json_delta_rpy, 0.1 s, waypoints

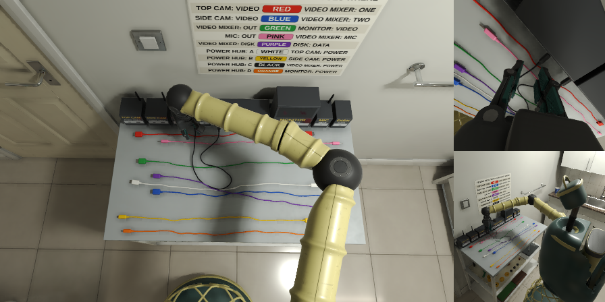R 821 1 91, 1 -1 -100, 43 -90 2, 33. Base. Camera 371 -115 1119, 33 -1 -94, -4 -100 0

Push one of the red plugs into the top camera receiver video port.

{"arm": {"position": {"x": 4.7, "y": 92.3, "z": -0.2}, "rotation": {"roll": -0.1, "pitch": -0.1, "yaw": 32.7}}, "base": {"forward": 0.4, "left": 0.0, "turn_left": 0.0}}
